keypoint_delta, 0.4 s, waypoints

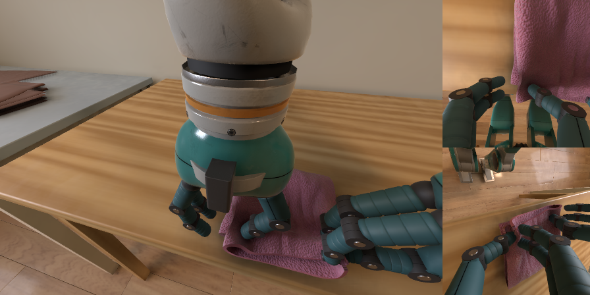R 129 187 61, -47 87 17, -82 -50 27, 0, tips 0 -8 144, 12 10 146, -12 8 146. L 7 193 90, -1 100 0, 97 1 -25, 35, tips 0 27 145, 12 -25 146, -12 -25 146. Base. Head 14 39. Camera 230, 0 63 78, 100 0 0

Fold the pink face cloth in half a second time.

R500500500496498501504502499t500508497i500493497m500495498 L495500502504500498495499500t500500500i500499500m500499500 B500500500 E500500
